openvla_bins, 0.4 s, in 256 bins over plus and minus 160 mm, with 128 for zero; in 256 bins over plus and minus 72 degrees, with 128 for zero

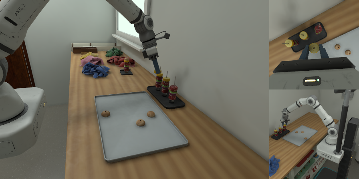R 116 -100 796, 33 87 37, -6 41 -91, 36. Base. Camera 412, 4 -91 -42

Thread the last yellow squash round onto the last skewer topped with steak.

183 133 108 129 100 115 77 128 128 128
